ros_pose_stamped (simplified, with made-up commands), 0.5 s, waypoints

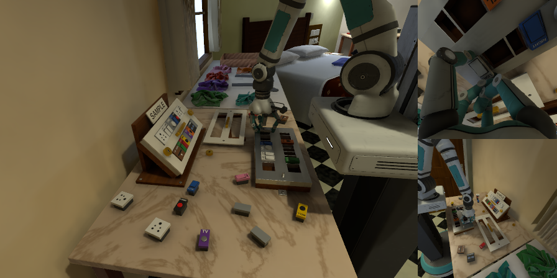R 314 -211 840, -4 -2 -100, 100 -2 -4, 35, tips 0 -49 147, -20 7 91, 8 11 146, -8 12 147, 14 4 117. Base. Camera 378 646 1294, 17 -84 -51, -98 -17 -5
pose: {position: {x: 0.3141, y: -0.2113, z: 0.8397}, orientation: {x: -0.714, y: -0.700, z: 0.022, w: 0.006}}
gripper: {position: 0.0353}
thumb: {thumb_x: 0.0000, thumb_y: -0.0487, thumb_z: 0.1472}
index: {index_x: -0.0201, index_y: 0.0073, index_z: 0.0905}
middle: {middle_x: 0.0081, middle_y: 0.0115, middle_z: 0.1464}
ring: {ring_x: -0.0080, ring_y: 0.0117, ring_z: 0.1468}
little: {little_x: 0.0141, little_y: 0.0041, little_z: 0.1169}
base: {forward: 0.0000, left: 0.0000, turn_left: 0.000}

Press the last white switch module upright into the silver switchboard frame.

pose: {position: {x: 0.3163, y: -0.2118, z: 0.8463}, orientation: {x: -0.714, y: -0.700, z: 0.021, w: 0.003}}
gripper: {position: 0.0208}
thumb: {thumb_x: 0.0000, thumb_y: -0.0445, thumb_z: 0.1464}
index: {index_x: -0.0196, index_y: 0.0067, index_z: 0.0928}
middle: {middle_x: 0.0083, middle_y: 0.0105, middle_z: 0.1466}
ring: {ring_x: -0.0085, ring_y: 0.0111, ring_z: 0.1464}
little: {little_x: 0.0170, little_y: 0.0052, little_z: 0.1129}
